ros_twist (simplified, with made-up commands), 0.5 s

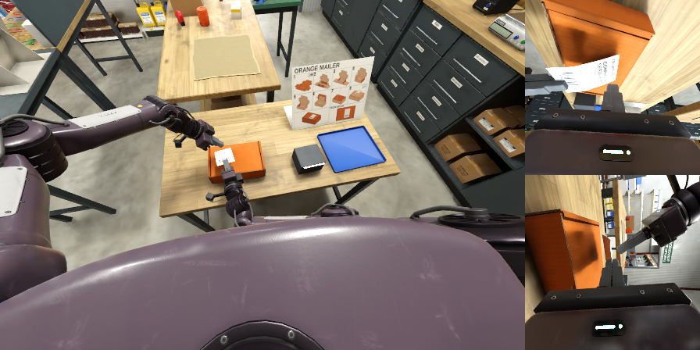R 508 84 138, 97 17 -18, 17 3 98, 0. L 601 102 149, 10 -52 -85, 98 18 0, 0. Base. Head -9 63. Camera 119 -9 764, 45 -7 -89, -15 -99 0

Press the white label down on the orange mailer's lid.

right_twist: {linear: {x: 0.000, y: 0.002, z: 0.000}, angular: {x: 0.00, y: 0.00, z: 0.00}}
right_gripper: {position: 0.000}
left_twist: {linear: {x: 0.000, y: 0.002, z: 0.000}, angular: {x: 0.00, y: 0.00, z: 0.00}}
left_gripper: {position: 0.000}
cmd_vel: {linear: {x: -0.001, y: 0.063}, angular: {z: -0.345}}
head: {pan: 0.00, tilt: 0.00}
